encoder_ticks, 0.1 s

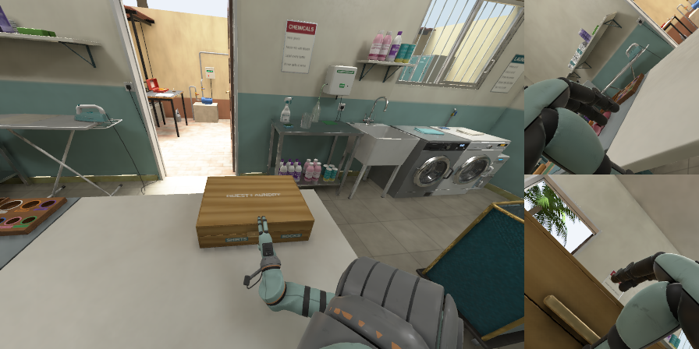R joints -18 34 -18 115 -63 -79 129, 369 -420 902, 71 -59 -40, 30 -26 92, 81, tips 13 -11 103, 18 89 104, 3 89 105. L joints -9 61 -25 138 -11 -48 85, 383 249 914, 56 -10 -82, -81 15 -57, 70, tips 7 3 104, 22 -79 107, 0 -80 109. Torso joints 276. Base. Head -49 29. Camera 99 -68 1426, 53 -66 -53, -75 -66 7
1845,2439,1844,3361,1329,1154,3511,81,13,-11,103,18,89,104,3,89,105,1942,2743,1760,3622,1927,1497,3018,70,7,3,104,22,-79,107,0,-80,109,276,0,0,2048,1493,2373

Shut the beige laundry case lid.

1817,2427,1831,3383,1306,1140,3516,80,13,-10,103,18,89,105,3,89,106,1942,2743,1760,3622,1927,1497,3018,81,10,13,102,19,-90,104,3,-90,106,276,0,0,2048,1495,2373
